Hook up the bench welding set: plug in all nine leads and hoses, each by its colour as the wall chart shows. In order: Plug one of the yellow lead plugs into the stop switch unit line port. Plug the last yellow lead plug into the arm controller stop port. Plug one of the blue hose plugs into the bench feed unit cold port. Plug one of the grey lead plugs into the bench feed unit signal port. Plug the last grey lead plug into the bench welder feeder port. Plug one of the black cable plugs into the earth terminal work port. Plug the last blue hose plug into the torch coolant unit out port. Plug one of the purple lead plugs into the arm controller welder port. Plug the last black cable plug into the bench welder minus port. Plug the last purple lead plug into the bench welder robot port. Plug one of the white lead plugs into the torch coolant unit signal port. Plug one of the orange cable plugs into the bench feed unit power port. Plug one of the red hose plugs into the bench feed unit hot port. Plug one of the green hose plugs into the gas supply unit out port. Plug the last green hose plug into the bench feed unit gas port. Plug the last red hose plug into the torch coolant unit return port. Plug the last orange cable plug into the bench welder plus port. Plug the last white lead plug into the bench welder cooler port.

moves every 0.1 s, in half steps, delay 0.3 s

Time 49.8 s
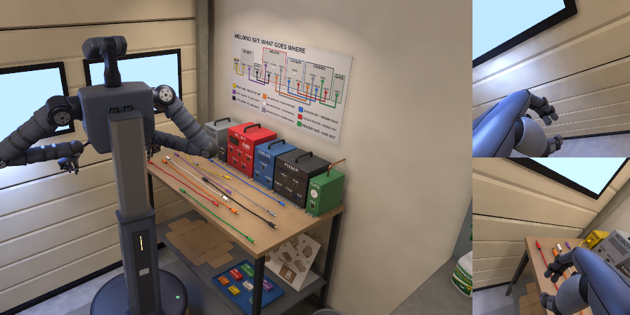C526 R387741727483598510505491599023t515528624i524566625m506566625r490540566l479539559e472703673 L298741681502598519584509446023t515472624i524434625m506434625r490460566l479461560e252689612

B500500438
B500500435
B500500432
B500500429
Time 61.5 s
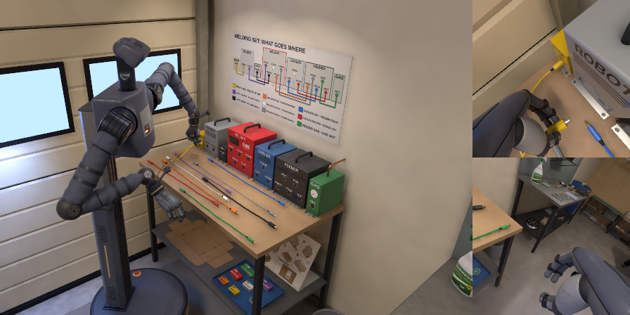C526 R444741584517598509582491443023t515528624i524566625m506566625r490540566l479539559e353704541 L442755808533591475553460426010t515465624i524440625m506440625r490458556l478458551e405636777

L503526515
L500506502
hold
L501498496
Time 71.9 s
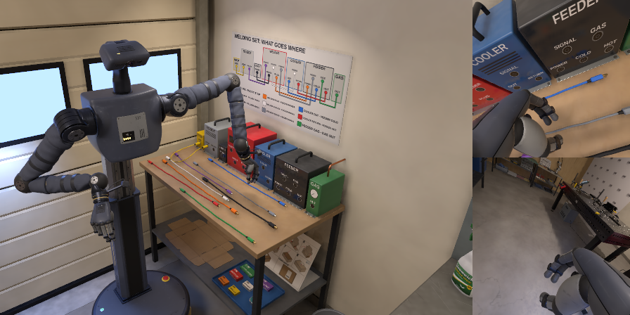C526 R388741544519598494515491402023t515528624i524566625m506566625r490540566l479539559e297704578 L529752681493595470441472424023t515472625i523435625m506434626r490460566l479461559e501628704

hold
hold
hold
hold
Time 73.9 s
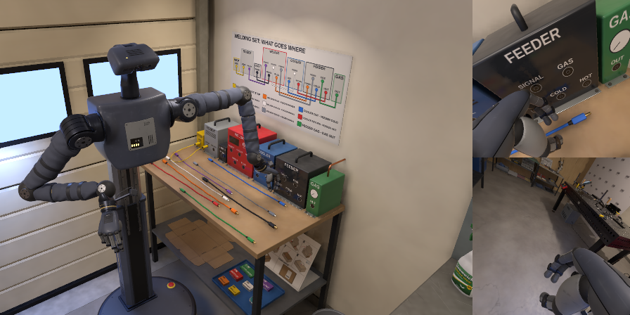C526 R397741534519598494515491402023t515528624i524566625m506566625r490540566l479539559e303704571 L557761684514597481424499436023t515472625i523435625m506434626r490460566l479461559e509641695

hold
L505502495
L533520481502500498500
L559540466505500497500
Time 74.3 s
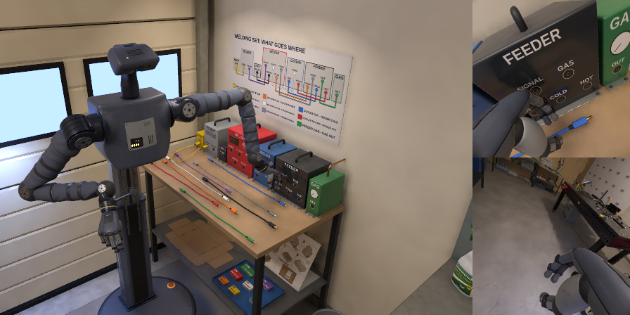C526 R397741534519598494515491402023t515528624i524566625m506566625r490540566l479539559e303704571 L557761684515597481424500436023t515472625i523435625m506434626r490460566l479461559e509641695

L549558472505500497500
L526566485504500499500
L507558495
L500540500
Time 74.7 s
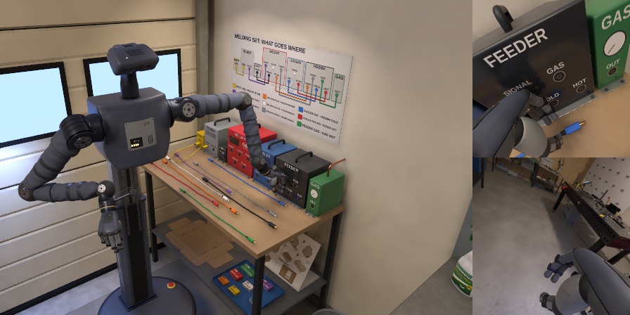C526 R397741534519598494515491402023t515528624i524566625m506566625r490540566l479539559e303704571 L565767679517597483423502436023t515472625i523435625m506434626r490460566l479461559e511652692

L498520502
hold
hold
hold
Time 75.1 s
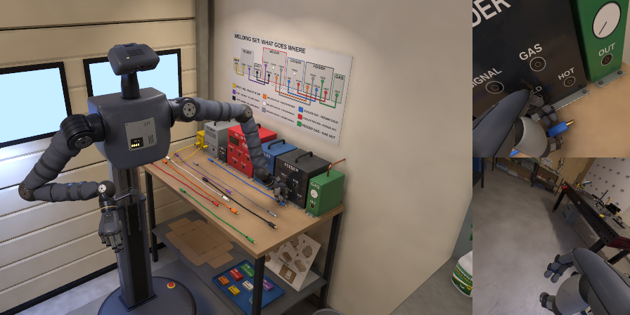C526 R397741534519598494515491402023t515528624i524566625m506566625r490540566l479539559e303704571 L567778679517597485424503436022t515472625i523435625m506435625r490460566l479461559e511661689

Lt500495500i500504500m500504500
Lt500494500
Lt500494500i500505500m500504500
Lt500494500i500505500m500504501
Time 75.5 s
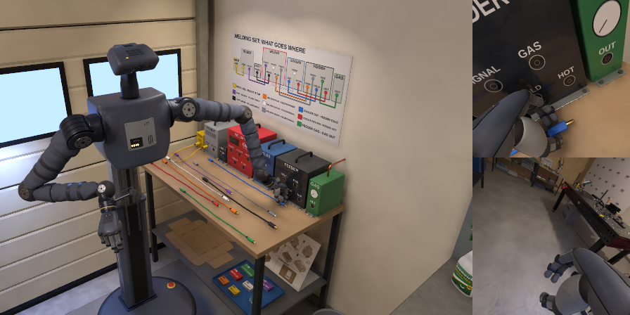C526 R397741534519598494515491402023t515528624i524566625m506566625r490540566l479539559e303704571 L567778678517597485424504436022t515472625i523435625m506435625r490460566l479461559e511661689

Lt500497500i500503500m500504501
Lt500500499i500500499m500504500
Lt500492498i500503499m500502499
L497506497t501484495i499507498m500504498r500500497l500499498
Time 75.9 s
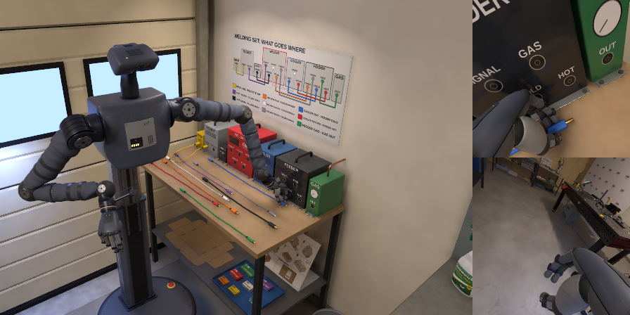C526 R397741534519598494515491402023t515528624i524566625m506566625r490540566l479539559e303704571 L567778679517597485424504436012t515466625i524440626m506439625r490460566l479461559e511661689

Lt502478492i498510497m499507496l501500497
Lt502479492i498511496m499509496r500500497l501499497
Lr500500497l501499498
Lr500500497l500500498
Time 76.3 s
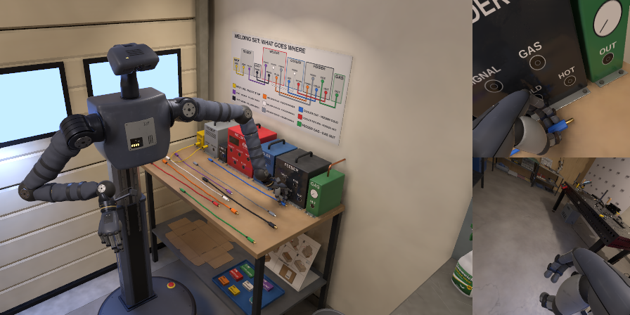C526 R397741534519598494515491402023t515528624i524566625m506566625r490540566l479539559e303704571 L567778679517597485424504436010t515465625i524440626m506439625r490460564l479461558e511661689

Lr500500497l500500498
hold
Lr500499497l500499498
L498502500
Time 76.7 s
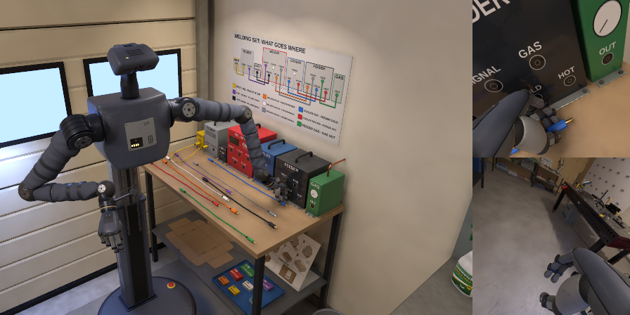C526 R397741534519598494515491402023t515528624i524566625m506566625r490540566l479539559e303704571 L567778679517597485424504436009t515464624i524440625m506440625r490460561l479460555e511662689

L498486500
L497466497500498502500r499499498l500499498
L495448497498488502500
L491444494497478503500
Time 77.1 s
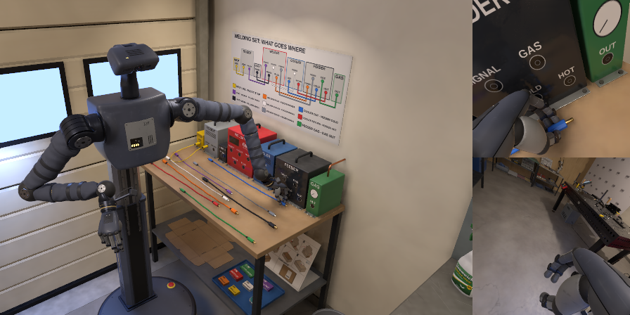C526 R397741534519598494515491402023t515528624i524566625m506566625r490540566l479539559e303704571 L567777678517597485424503436009t515464624i524441625m506439625r490459558l479459553e511660690

L488456491497470503500r500498499
L486472489495466505500
L488484489495466505500
L488488489495466505500
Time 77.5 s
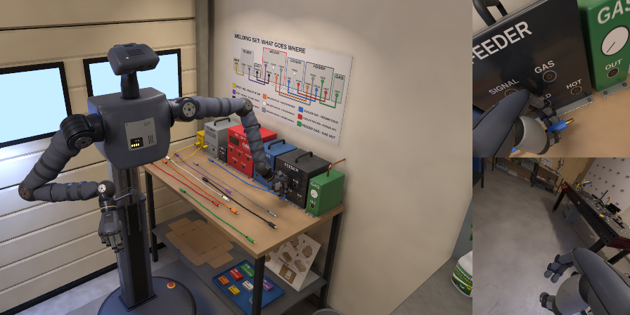C526 R397741534519598494515491402023t515528624i524566625m506566625r490540566l479539559e303704571 L566767678517597485432501427009t515464624i524441625m506439625r490458556l478458551e511653692

L484490488493464505500
L484490490493464503500
L486490489495464503500
L486492489495464503500
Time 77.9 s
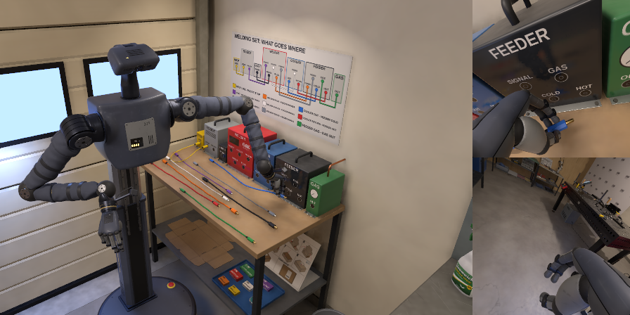C526 R397741534519598494515491402023t515528624i524566625m506566625r490540566l479539559e303704571 L562764675518597486457495410009t515464624i524441625m506439625r490457556l478458551e511650692

L488494491493466503500m500511495
L488494491493466503500
L488494491494464501500
L490494491494466501500
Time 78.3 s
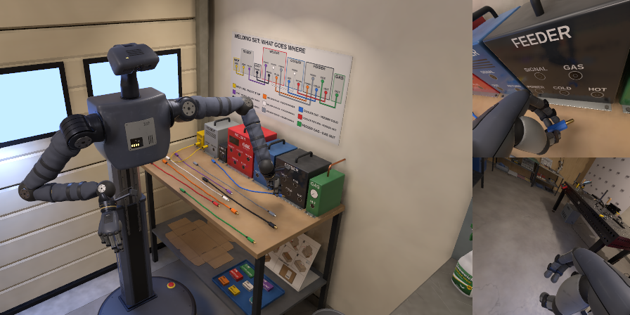C526 R397741534519598494515491402023t515528624i524566625m506566625r490540566l479539559e303704571 L559762673520597487480491403009t515464624i524441625m506439625r490457556l478458551e512651691

L491498494494474501500
L495500497496482499500e495512505
L495500495498486500500e490522510
L495502495498486502500e485528513
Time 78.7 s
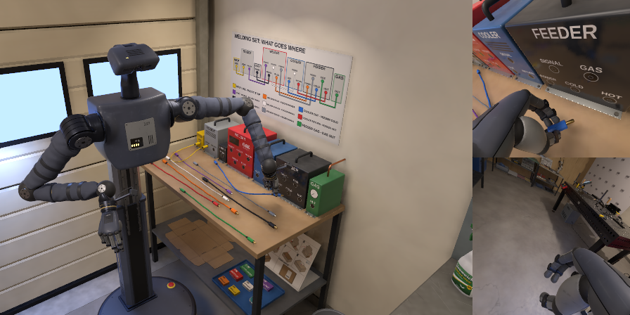C526 R397741534519598494515491402023t515528624i524566625m506566625r490540566l479539559e303704571 L557761671523596487507485401009t515464624i524441625m507439625r490457556l478458551e512652690

L497500495496484499500e477532519
L496500499496478499500e468550523
L496500499496472499500e460566522
L496504501495468497500e455572516
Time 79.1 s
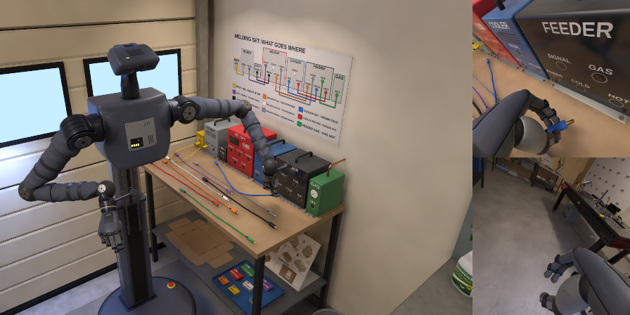C526 R397741534519598494515491402023t515528624i524566625m506566625r490540566l479539559e303704571 L556761670525596488518483403009t515464624i524441625m507439625r490457556l478458551e509658693

L498508502493466496500e453580508
L501514504495464497500e456584494
L505518507495464497500t504481493i498509497e460580485
L517526516495468497500e469572472
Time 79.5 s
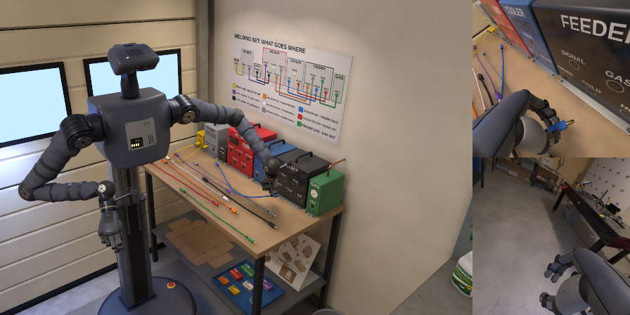C526 R397741534519598494515491402023t515528624i524566625m506566625r490540566l479539559e303704571 L555762670528596490537480409008t515464624i524441625m507439625r490457556l478458551e502668697

L529538527497472497500e483564459
L526532522498480498500e492540465
Le497516485
hold
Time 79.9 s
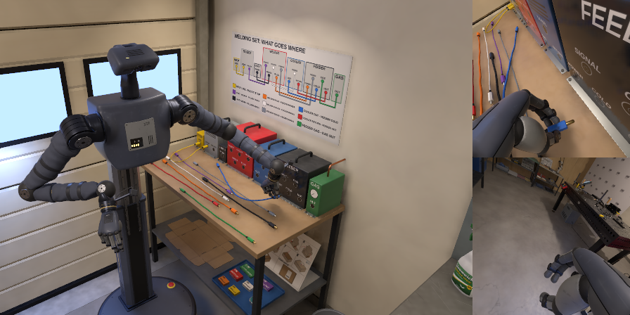C526 R397741534519598494515491402023t515528624i524566625m506566625r490540566l479539559e303704571 L559768675532595494560475424009t515464624i524441625m507439625r490457556l478458551e493689691

L498498500
L500498500500500498500
L500500500
hold
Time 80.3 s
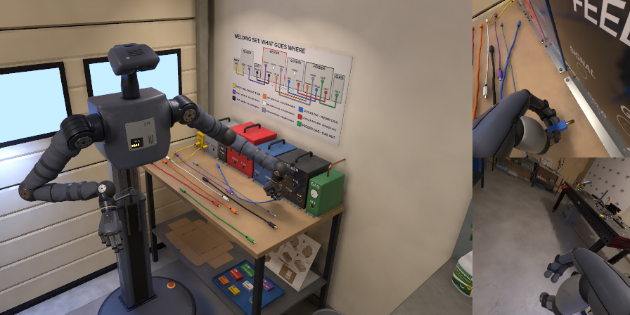C526 R397741534519598494515491402023t515528624i524566625m506566625r490540566l479539559e303704571 L560770676533594495563474426009t515464624i524441625m507439625r490457556l478458551e493691689

L512498509502494498500
L532492524506486493500
L537492527506486493500m499512494e512508476
L530496523e507510477
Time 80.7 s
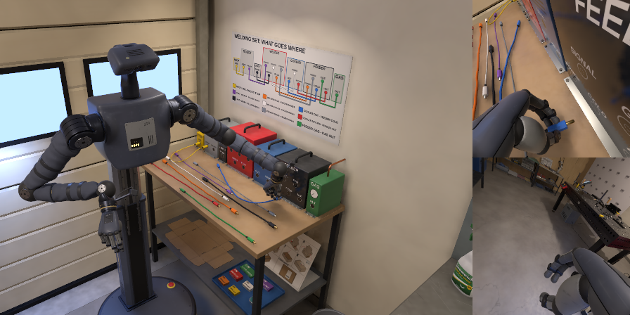C526 R397741534519598494515491402023t515528624i524566625m506566625r490540566l479539559e303704571 L561770677534594496564474427009t515464624i524441625m507439625r490457556l478458551e493691689

L519500517
L512498511
L508498508
L506498508
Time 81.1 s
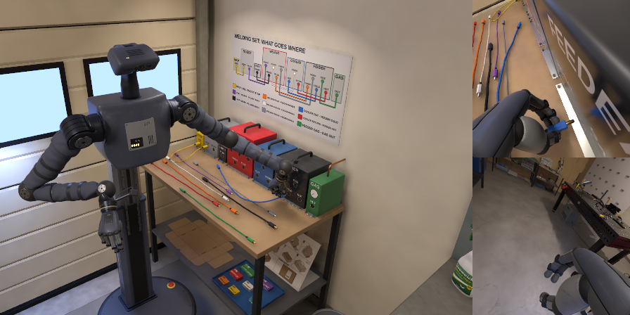C526 R397741534519598494515491402023t515528624i524566625m506566625r490540566l479539559e303704571 L568769682537593501567474431008t515464624i524441625m506439625r490457556l478458551e495692685

L507500506
L509500506
L509500506
hold
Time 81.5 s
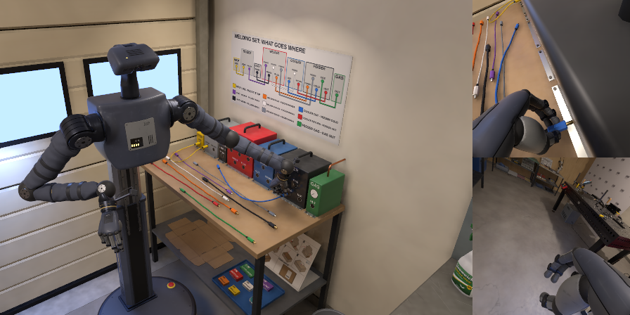C526 R397741534519598494515491402023t515528624i524566625m506566625r490540566l479539559e303704571 L569768683537593501567474431008t515464624i523442625m506439625r490457556l478458551e497692683

hold
L507500506
L511500507t507473489i498512496m499516492
L515498506t507472487i498513495m499516491
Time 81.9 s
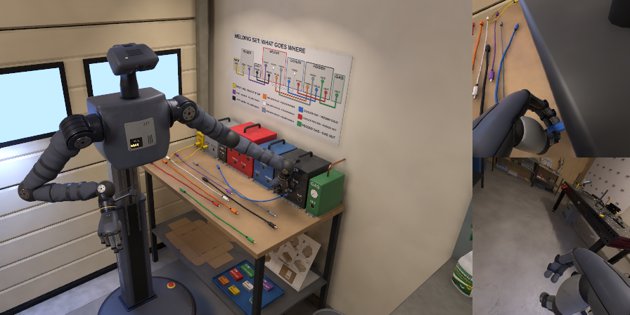C526 R396741534519598494515491402023t515528624i524566625m506566625r490540566l479539559e303704571 L570768684536593501567474431008t514464624i523442625m506439625r490457556l478458551e497692683

L515500506t506471487m499517491
L519498508
L522498509500500498500
L524498512
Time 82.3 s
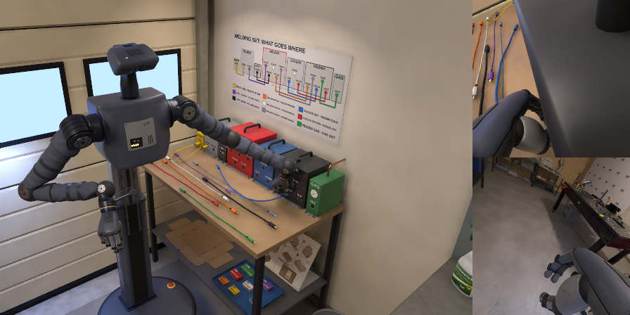C526 R396741534519598494515491402023t515528624i524566625m506566625r490540566l479539559e303704571 L571768684536593501568474431008t514463624i523442625m506439625r490457556l478458551e498692682

L526500512t506471487i498514495m499514494
L528500513
L519506504
L518506504
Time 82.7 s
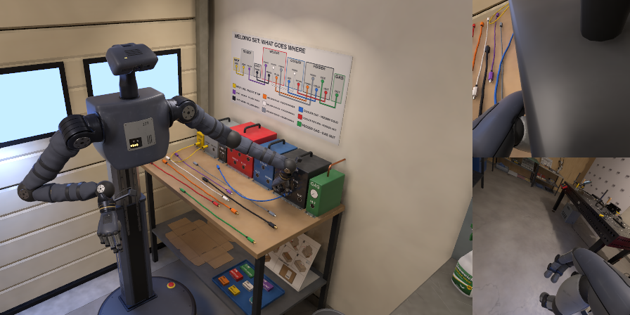C526 R396741534519598494515491402023t515528624i524566625m506566625r490540566l479539559e303704571 L573767686536593501568475431000t513456622i523446624m507440624r490457556l478458551e500691680

hold
hold
L502508498t507481491i497510496
L491510494t506483492i498509496m499513494
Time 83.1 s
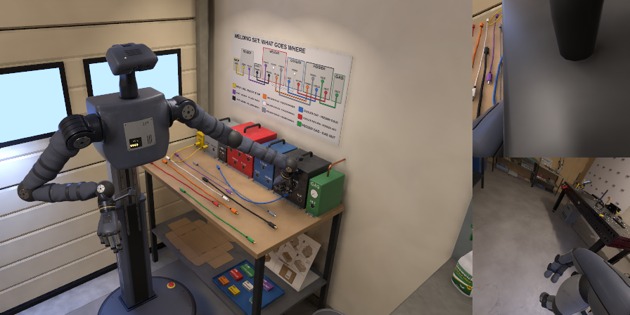C526 R396741534519598494515491402023t515528624i524566625m506566625r490540566l479539559e303704571 L574767687536593501568475431000t511455621i524445624m507439626r490457556l478458551e501691680

L491510494t506485493i498508496m499512494
L493510494t505486494i498507497
Lt504486494m498511495
Lt504487494i499506498m498510495
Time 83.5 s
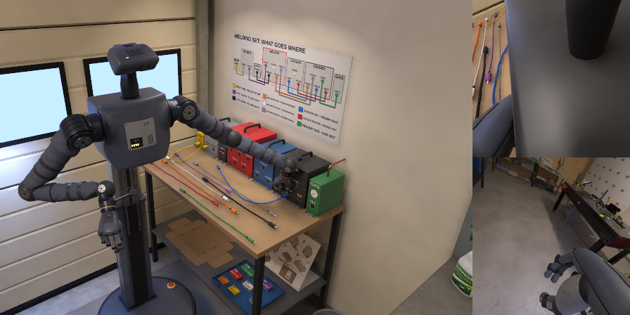C526 R397741535519598494515491402023t515528624i524566625m506566625r490540566l479539559e303704571 L573767686537593501568474431000t513455622i524446624m507440626r490457556l478458551e499691682

Lt503487494m499510495
Lt502494497i500502499m500506497r500501502l500501501
Lt501506501i500494501m500500499r500502506l501502505
Lt500515502i501489501m500495500r500501506l500501505
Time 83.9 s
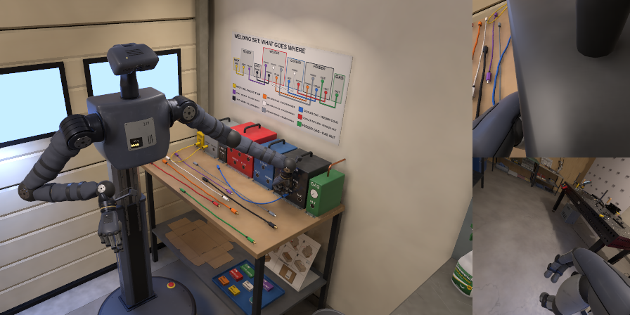C526 R396741534519598494515491402023t515528624i524566625m506566625r490540566l479539559e303704571 L573767686537593501567474431000t515456622i523446624m506440625r490457556l478458551e499691682

Lt500517502i501488501m500494500r500501504l501501507
Lt500515502i500492501m500494501r500500502
Lt500506501i500497501m500498500r500500502l501501503
Lt500500501r500500502
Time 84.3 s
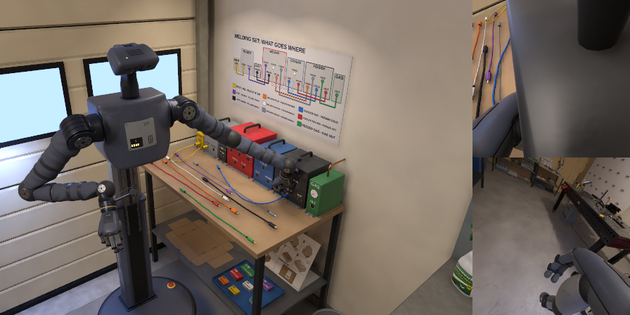C526 R397741534519598494515491402023t515528624i524566625m506566625r490540566l479539559e303704571 L572768686537593501567474431017t515468624i524436625m506436625r490458562l478460557e498691682

Lt500498500i500501500m500501500r500500502
hold
L498498500r500501501
L492490498r500501501
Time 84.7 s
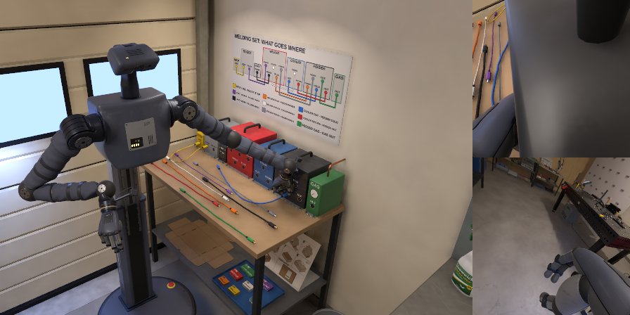C526 R397741534519598494515491402023t515528624i524566625m506566625r490540566l479539559e303704571 L572768686537593501567474431024t515473625i524434626m506434625r490459564l479461560e499691682

L484478496
L473470485
L459468474
L443476460
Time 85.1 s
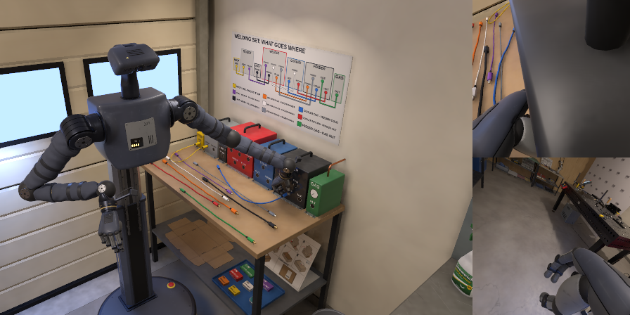C526 R397741534519598494515491402023t515528624i524566625m506566625r490540566l479539559e303704571 L571766685537593501567474431023t515472624i524434626m506434625r490460566l479461560e497691684

L437484453e459520519
L460492468e470522505
L488498489
hold
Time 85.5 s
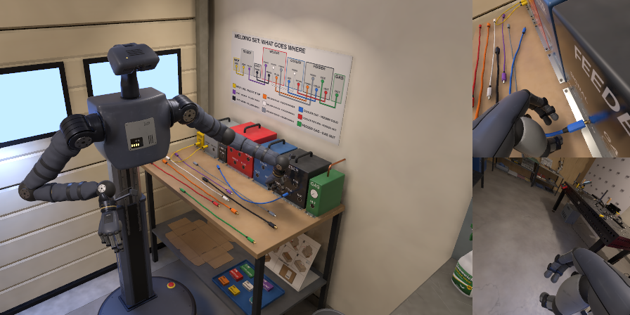C526 R397741534519598494515491402023t515528624i524566625m506566625r490540566l479539559e303704571 L559761677537593501567474431023t515472624i524434626m506434625r490460566l479461560e489693691

hold
hold
hold
L527508525500506500500
